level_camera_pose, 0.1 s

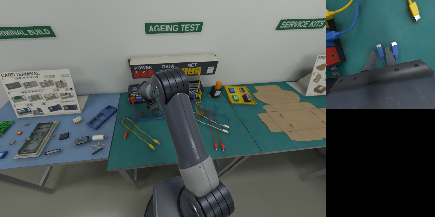R -26 634 554, 34 94 6, 20 -1 -98, 29. Base. Head -6 47. Camera 654, 0 73 68, 100 0 0
R494658389534594506520499402029 B500500500 E500500

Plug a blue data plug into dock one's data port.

R494660388534594506520499402029
